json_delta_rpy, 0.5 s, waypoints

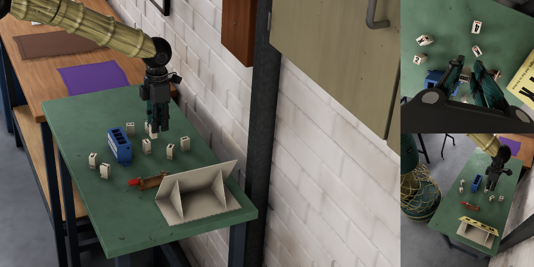R 851 -58 115, 0 -1 -100, 2 -100 1, 23. Camera 322 -1646 1166, 32 77 -54, 93 -38 2

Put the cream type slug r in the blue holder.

{"arm": {"position": {"x": -42.6, "y": 28.0, "z": 10.0}, "rotation": {"roll": 0.2, "pitch": 0.1, "yaw": -48.4}, "grip": 0.00}}
